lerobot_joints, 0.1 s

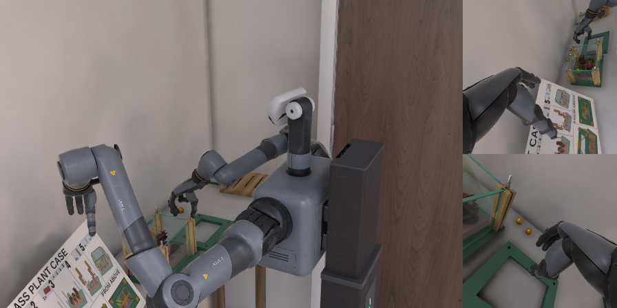R joints 55 71 -64 136 42 -72 75, 510 -110 81, 0 1 -100, 99 15 0, 44, tips 16 17 123, 26 77 124, 6 77 124, -13 40 67. L joints 16 81 32 110 108 -100 -9, 450 399 333, 1 -1 -100, -76 64 -1, 96, tips 17 13 122, 29 -106 123, 6 -107 125, -18 -107 121. Torso joints 572. Camera -451 1290 1015, 44 -81 -39, -88 -47 -3
{"right_j1.pos": 55.4, "right_j2.pos": 71.5, "right_j3.pos": -64.2, "right_j4.pos": 136.4, "right_j5.pos": 42.4, "right_j6.pos": -71.9, "right_j7.pos": 75.2, "right_grip.pos": 45, "right_thumb_x.pos": 16.4, "right_thumb_y.pos": 16.9, "right_thumb_z.pos": 123.3, "right_index_x.pos": 26.3, "right_index_y.pos": 76.9, "right_index_z.pos": 124.4, "right_middle_x.pos": 5.6, "right_middle_y.pos": 77.1, "right_middle_z.pos": 124.2, "right_ring_x.pos": -13.1, "right_ring_y.pos": 40.0, "right_ring_z.pos": 66.6, "left_j1.pos": 15.8, "left_j2.pos": 81.0, "left_j3.pos": 32.4, "left_j4.pos": 109.7, "left_j5.pos": 107.6, "left_j6.pos": -100.4, "left_j7.pos": -8.7, "left_grip.pos": 100, "left_thumb_x.pos": 16.9, "left_thumb_y.pos": 12.7, "left_thumb_z.pos": 121.9, "left_index_x.pos": 29.1, "left_index_y.pos": -106.0, "left_index_z.pos": 123.5, "left_middle_x.pos": 5.6, "left_middle_y.pos": -106.9, "left_middle_z.pos": 124.6, "left_ring_x.pos": -18.0, "left_ring_y.pos": -107.0, "left_ring_z.pos": 121.0, "t1.pos": 572.3}

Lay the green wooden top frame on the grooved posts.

{"right_j1.pos": 52.8, "right_j2.pos": 71.5, "right_j3.pos": -66.2, "right_j4.pos": 135.1, "right_j5.pos": 37.8, "right_j6.pos": -72.8, "right_j7.pos": 79.7, "right_grip.pos": 45, "right_thumb_x.pos": 16.4, "right_thumb_y.pos": 16.8, "right_thumb_z.pos": 123.3, "right_index_x.pos": 26.1, "right_index_y.pos": 77.0, "right_index_z.pos": 124.4, "right_middle_x.pos": 5.6, "right_middle_y.pos": 77.1, "right_middle_z.pos": 124.2, "right_ring_x.pos": -13.2, "right_ring_y.pos": 40.2, "right_ring_z.pos": 66.4, "left_j1.pos": 15.8, "left_j2.pos": 81.0, "left_j3.pos": 32.4, "left_j4.pos": 109.6, "left_j5.pos": 107.6, "left_j6.pos": -100.5, "left_j7.pos": -8.8, "left_grip.pos": 100, "left_thumb_x.pos": 16.9, "left_thumb_y.pos": 12.7, "left_thumb_z.pos": 122.0, "left_index_x.pos": 29.1, "left_index_y.pos": -106.0, "left_index_z.pos": 123.5, "left_middle_x.pos": 5.6, "left_middle_y.pos": -106.9, "left_middle_z.pos": 124.6, "left_ring_x.pos": -18.0, "left_ring_y.pos": -107.0, "left_ring_z.pos": 121.0, "t1.pos": 572.0}
